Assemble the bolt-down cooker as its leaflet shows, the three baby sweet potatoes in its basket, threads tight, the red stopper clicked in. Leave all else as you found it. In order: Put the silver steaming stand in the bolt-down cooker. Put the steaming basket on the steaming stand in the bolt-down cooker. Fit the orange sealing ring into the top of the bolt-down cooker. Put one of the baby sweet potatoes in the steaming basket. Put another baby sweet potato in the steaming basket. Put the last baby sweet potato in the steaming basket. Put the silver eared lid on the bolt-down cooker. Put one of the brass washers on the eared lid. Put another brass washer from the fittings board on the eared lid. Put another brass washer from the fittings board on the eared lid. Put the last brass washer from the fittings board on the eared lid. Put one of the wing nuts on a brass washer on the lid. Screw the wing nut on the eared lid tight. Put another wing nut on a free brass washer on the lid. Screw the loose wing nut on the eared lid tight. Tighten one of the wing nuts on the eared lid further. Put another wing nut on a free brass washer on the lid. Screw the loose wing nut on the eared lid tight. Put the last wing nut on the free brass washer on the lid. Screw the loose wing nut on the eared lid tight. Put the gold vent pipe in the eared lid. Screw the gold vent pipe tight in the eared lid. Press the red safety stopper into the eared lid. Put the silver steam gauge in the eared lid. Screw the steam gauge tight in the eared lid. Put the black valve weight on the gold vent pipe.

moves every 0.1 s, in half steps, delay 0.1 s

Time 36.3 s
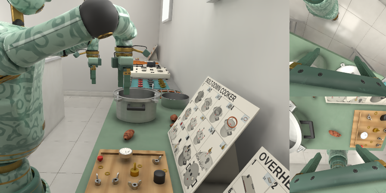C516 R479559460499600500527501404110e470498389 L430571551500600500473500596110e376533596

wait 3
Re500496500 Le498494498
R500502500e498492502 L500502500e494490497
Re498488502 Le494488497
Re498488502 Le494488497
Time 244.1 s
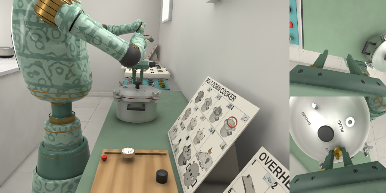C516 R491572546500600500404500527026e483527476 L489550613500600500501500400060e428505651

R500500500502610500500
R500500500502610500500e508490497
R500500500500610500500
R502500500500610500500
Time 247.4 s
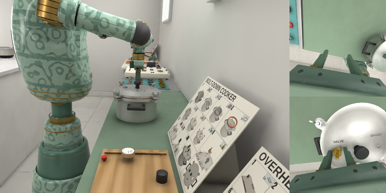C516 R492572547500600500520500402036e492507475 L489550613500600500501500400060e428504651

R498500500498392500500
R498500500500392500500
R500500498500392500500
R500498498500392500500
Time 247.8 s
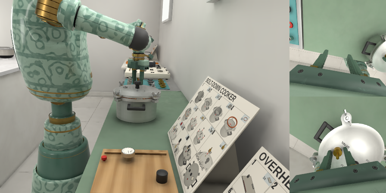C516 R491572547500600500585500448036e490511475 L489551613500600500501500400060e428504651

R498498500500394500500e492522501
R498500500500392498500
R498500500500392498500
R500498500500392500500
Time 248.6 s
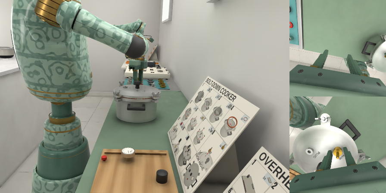C516 R492572547500600500545500590036e487519475 L489551613500600500501500400060e428504651

R500498500500392498500
R500500500500392498500
R498500500500394500500e490520503
R498500500500394500500
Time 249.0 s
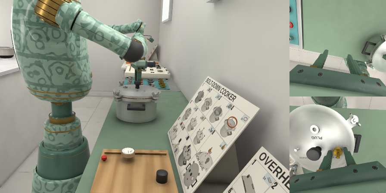C516 R492572547500600500463500593036e486522476 L489550613500600500501500400060e428504651

R498500500500392500500
R498498500500390500500
R500498500500392498500e488518503
R500500498500400498464
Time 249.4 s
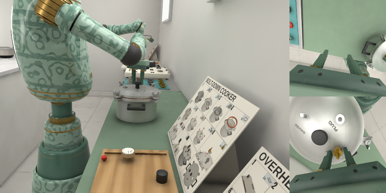C516 R492572547500600500407500536036e484526476 L489550613500600500501500400060e428505651

R500500498500438500500
hold
R500500500500498500500
R500500500500508500500
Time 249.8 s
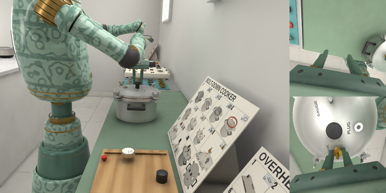C516 R492572547500600500401500489026e482528476 L489550613500600500501500400060e428505651

R500500500500550500500
R500500500500594500500
R500500500500612500500e508488499
R500500500500614500500
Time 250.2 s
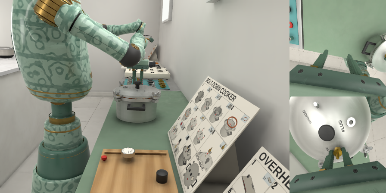C516 R492572547500600500404500526026e484526476 L489550613500600500501500400060e428505651

R500500500500616500500
R500500500500616500500
R500500500502616500500e508488497
R500500500502616500500
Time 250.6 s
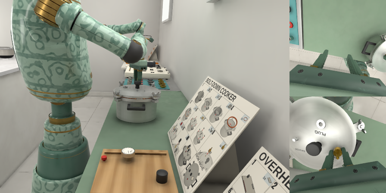C516 R491572547500600500450500586026e486522476 L489550613500600500501500400060e428505651

R500500500502616500500
R500500500502614500500
R500500500502614500500e506488497
R500500500502616500500
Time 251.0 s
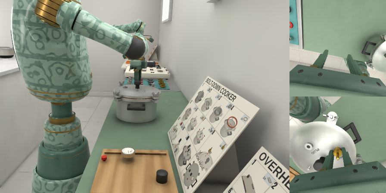C516 R491572547500600500545500589026e488519476 L489550613500600500501500400060e428505651

R500500498502616500500
R500500498502616500500
R500500498500616500500e506486499
R500500498500616500500
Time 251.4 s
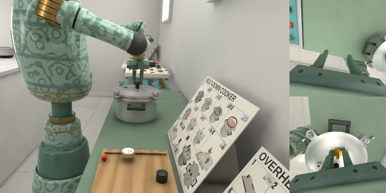C516 R491572547500600500598500521026e489515475 L489551613500600500501500400060e428505651

R500500498500616498500
R500500498500614500500
R500500498500616500500
R500502498500616500500e504484502
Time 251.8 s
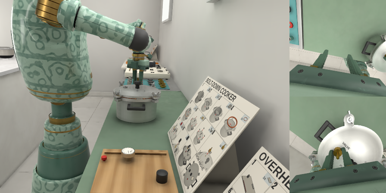C516 R491572547500600500578500437026e491510475 L489550613500600500501500400060e428505651

R500502498500616500500
R500502498500614500500
R500502498500616498500
R500502500500608498500e502484502
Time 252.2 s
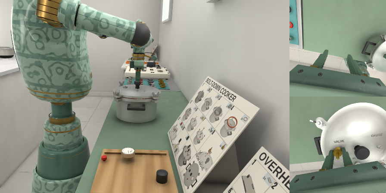C516 R491572547500600500501500400026e492506476 L489550613500600500501500400060e428505651

R500502500502566500500
R500502500502524500500
hold
hold
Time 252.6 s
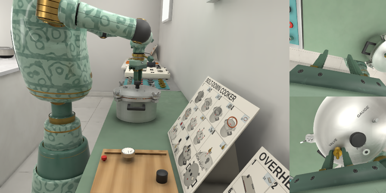C516 R491572547500600500451500413026e492503477 L489550613500600500501500400060e428505651

R500502500500498498515
R500502500500500498510
R500500500
hold
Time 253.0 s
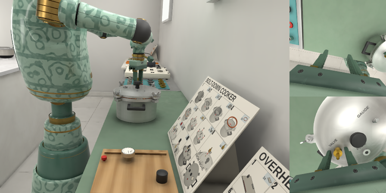C516 R492573547500600500450500413037e492503477 L489551613500600500501500400060e428505651

R498498500500472500500
R498498500500424502500
R500498500500394502500
R500500500500388500500
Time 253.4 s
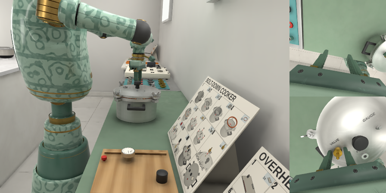C516 R491572547500600500476500403036e492505476 L489550613500600500501500400060e428505651

R498500500500386498500
R500498498498384498500
R500498498498382500500e492526499
R498500500500384500500
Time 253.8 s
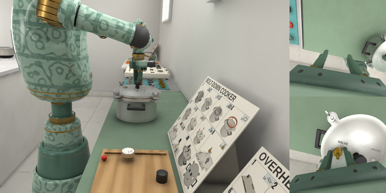C516 R492572547500600500559500419036e491509476 L489550613500600500501500400060e428505651

R498500500500386500500
R500500500498384500500
R500500500498386500500
R498500500500382500500
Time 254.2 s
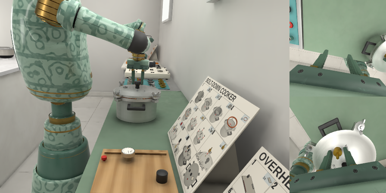C516 R492572547500600500600500494036e489514475 L489550613500600500501500400060e428504651

R498498500500382500500e492524499
R500498500500384498500
R500500500500386498500
R498500500500384500500
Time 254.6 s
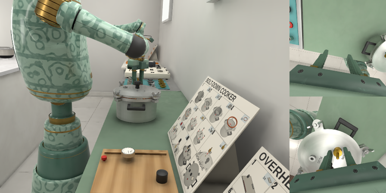C516 R492572547500600500567500574036e488518475 L489551613500600500501500400060e428505651

R500500500500386500500
R500500500500386500500
R500498500500384498500e488520503
R498498500500386498500
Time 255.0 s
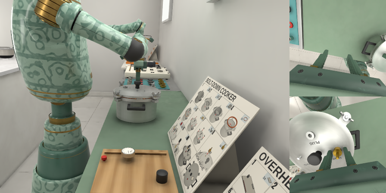C516 R492572547500600500485500599036e486522476 L489550613500600500501500400060e428505651

R498500500500384500500
R498500500500384500500
R500500500500384500500e488518503
R500498500500386498500
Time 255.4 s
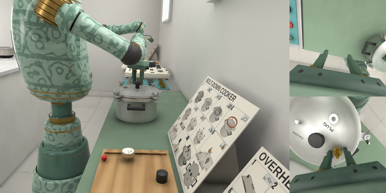C516 R492572547500600500414500550036e484525476 L489551613500600500501500400060e428505651

R498500498500412498464
R498500498500458500500
hold
hold
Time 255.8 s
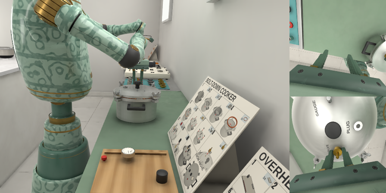C516 R492572547500600500400500490026e482528477 L489550613500600500501500400060e428505651

R500500498500528500500
R500500498500574500500e504494500
R500500498500606500500
R500500498500614500500
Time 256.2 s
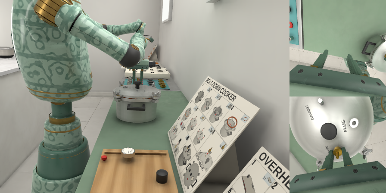C516 R492572547500600500401500516026e483527476 L489551613500600500501500400060e428505651

R498500498500616502500
R498500498500618502500e508486497
R498500500500618500500
R498500500502616500500
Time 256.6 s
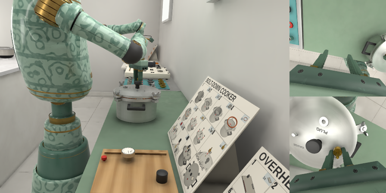C516 R492572547500600500450500587026e485523476 L489551613500600500501500400060e428504651

R498500500502614500500
R498500500502616500500e508488497
R498500500502616500500
R498500500502616500500
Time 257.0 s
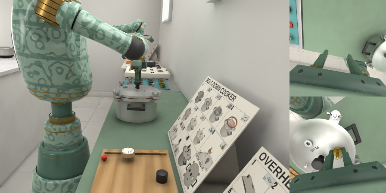C516 R492572547500600500536500593026e487519476 L489551613500600500501500400060e428505651

R498500502502616500500
R498500502502614500500e506488499
R498500502502616500500
R500500502502616500500
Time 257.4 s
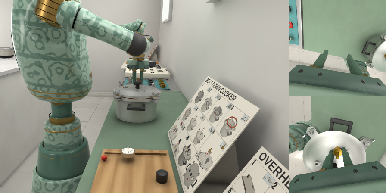C516 R492572546500600499595500531026e489516476 L489550613500600500501500400060e428505651

R500500502502616498500
R500500502502616498500
R502500502502616498500e504486500
R502500502502618498500
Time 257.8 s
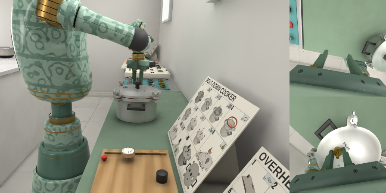C516 R491572547500600500584500446026e491511476 L489550613500600500501500400060e428505651

R502500502502618498500
R502500502502616500500
R504500500502614500500
R504500500500614498500e504480500
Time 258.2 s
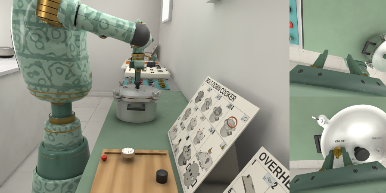C516 R491572547500600500520500402026e492506476 L489550613500600500501500400060e428505651

R504500500500590498500
R504500498502542498500
hold
hold
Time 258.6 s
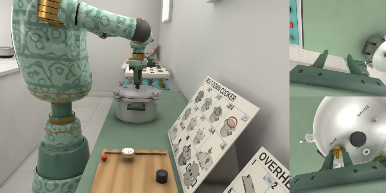C516 R491572547499600500451500413026e492503477 L489550613500600500501500400060e428505651

R504500498500500498515
R504500498500500498510
hold
R500498500500498500500
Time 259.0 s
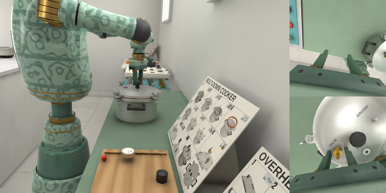C516 R492573547500600500449500414041e492503477 L489550613500600500501500400060e428505651

R498498500500490500500
R498498500500450500500
R500500500500406500500
R500500500500388500500
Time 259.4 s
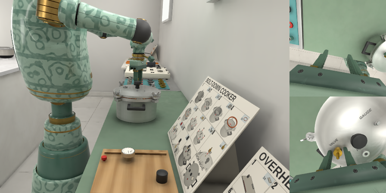C516 R492572547500600500464500407036e492504476 L489550613500600500501500400060e428505651

R500500500498386500500
R498498500498382500500e492526499
R498498500500382500500
R500500498500384500500
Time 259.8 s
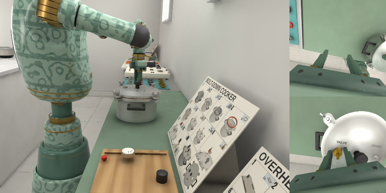C516 R492572547500600500549500413036e491509476 L489550613500600500501500400060e428505651

R500500498500386500500
R500500500500384500500
R498500500500384498500
R498498500500384498500e492522503
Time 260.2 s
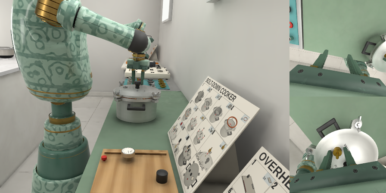C516 R492572547499600500598501483036e490513475 L489551613500600500501500400060e428504651

R498500500498386500500
R500500500498386500500
R500498500500384500500
R498498500500384500500
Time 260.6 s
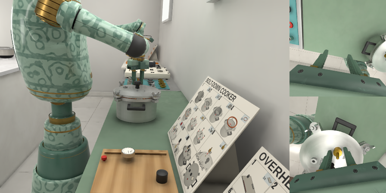C516 R491573547500600500582501557036e488518476 L489550613500600500501500400060e428505651

R498500500500384498500e490522501
R500500500500384498500
R500500500500384500500
R498498500500384500500
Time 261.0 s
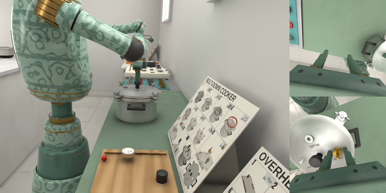C516 R492572547500600500496500600036e486522476 L489551613500600500501500400060e428505651

R498500500500384500500e488520503
R498500500500384500500
R500500500500384500500
R500498500500386498500
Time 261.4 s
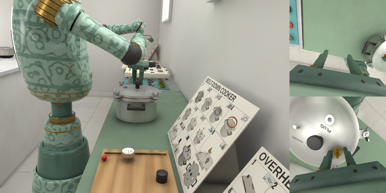C516 R491572547500600500420500559036e484525476 L489550613500600500501500400060e428505651

R500498500500392498464e488518503
R500500500500434500500
R500500498500478500500
hold
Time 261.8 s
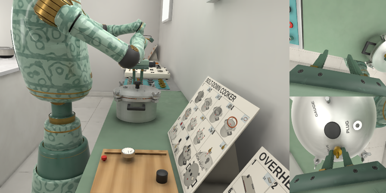C516 R492572547500600500400500491026e482528477 L489550613500600500501500400060e428505651

R500500498500508500500
R500500498500550500500
R500500498500594500500
R500500498500612500500
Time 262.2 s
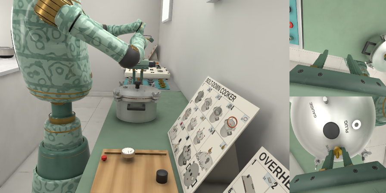C516 R492572547500600500400500506026e483528477 L489550613500600500501500400060e428505651

R498500498500616500500e508488497
R498500498500616500500
R498500498502616500500
R498500500502614500500
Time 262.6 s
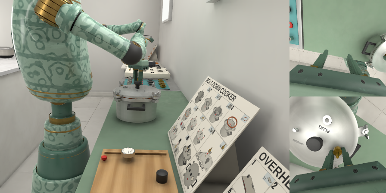C516 R492572547500600500441501581026e485524476 L489551613500600500501500400060e428505651

R496500500500614502500e506486499
R496500500502616502500
R496500500502618500500
R496500500502616500500
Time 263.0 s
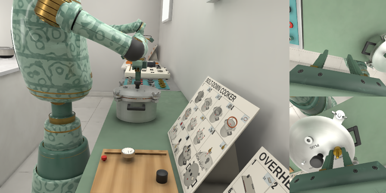C516 R492572547500600500526500597026e487520476 L489550613500600500501500400060e428505651

R496500502502614500500e506488499
R496500502502614500500
R498500502502618500500
R498500502502616500500
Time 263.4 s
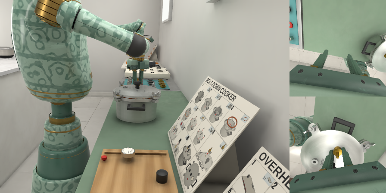C516 R492572546500600499591500541026e489516475 L489550613500600500501500400060e428505651

R498500502502616500500
R498500502502618500500e504486500
R500500502502616500500
R500500500502618500500
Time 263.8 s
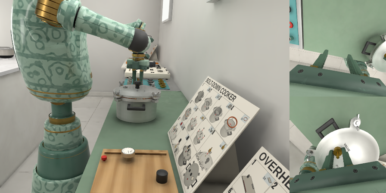C516 R491572547500600500590500456026e490512476 L489550613500600500501500400060e428505651

R498500500502618500500
R498500500500618500500
R498498500500620500500e504482504
R498498500502620500500
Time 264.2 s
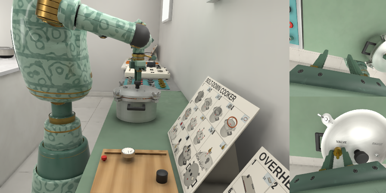C516 R491573547500600500523500403027e491507476 L489551613500600500501500400060e428504651

R498498500502610500500
R500498500500568500500
R500498500500526500500
R500498500
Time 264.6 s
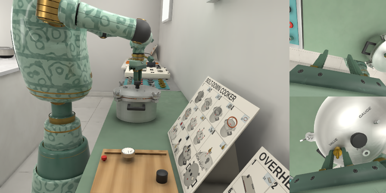C516 R491573547500600500452500412026e492504477 L489550613500600500501500400060e428505651

hold
R500498500500502500515
R500498500500502500510
hold
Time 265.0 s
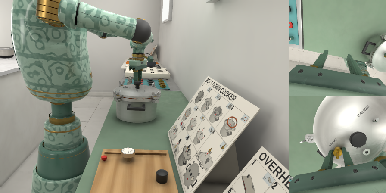C516 R491572547500600500450500413028e492503477 L489550613500600500501500400060e428505651

hold
R498494498
R498464498
R499434492
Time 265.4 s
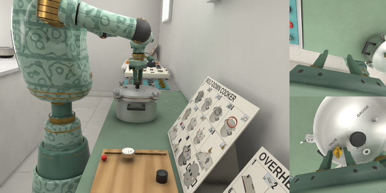C516 R491572547500600500450500414036e492503477 L489550613500600500501500400060e428505651

R492430461
R485446423500500500503
R483476397e510486406
R479502382498500502495
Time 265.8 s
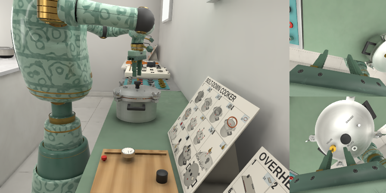C516 R490560541500600501450501414036e495493468 L489551613500600500501500400060e428505651

R479520382
R479528382498500502496
R479534384
R477540384e461530388
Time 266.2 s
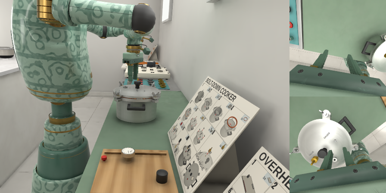C516 R485561513500600501450501413032e494494443 L489551613500600500501500400060e428505651

R477542386e449532389
R479542384
R479542384
R477540386500500500503
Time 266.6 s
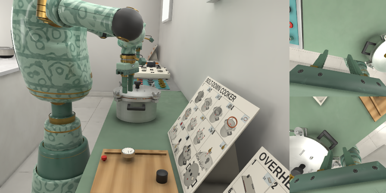C516 R480570488500600501450501413032e482500417 L489550613500600500501500400060e428505651

R477540388
R479540388498500500494
R479540388
R480540390
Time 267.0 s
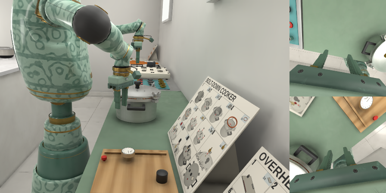C516 R476579463500600500450500413031e461501396 L489550613500600500501500400060e428505651

R479540388500500500500
R481540387
R479540388
R480538392
